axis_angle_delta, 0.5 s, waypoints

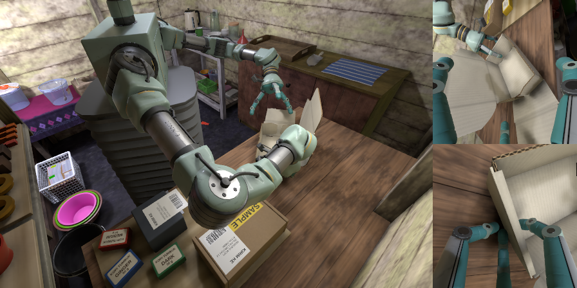R 460 -295 844, 8 33 -94, 95 25 17, 21, tips 0 -20 144, 27 16 146, -3 -2 143. L 509 -57 955, -16 -83 -53, -80 42 -42, 142, tips 0 95 138, 83 -48 138, -82 -47 138. Base. Camera 203 -729 1435, 6 73 -68, 99 -15 -6

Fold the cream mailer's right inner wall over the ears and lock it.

right position: 0.0 0.0 0.0; rotation: 0.80 -0.60 -0.07 0.1; gripper: 0.0; thumb: 0.0 1.7 -0.8; index: -2.5 -1.6 -1.2; middle: 2.1 -0.7 -1.7
left position: 0.0 0.0 0.0; thumb: 0.0 0.0 0.0; index: 0.0 0.0 -0.1; middle: 0.0 0.0 0.0
base: 0.0 0.0 0.0
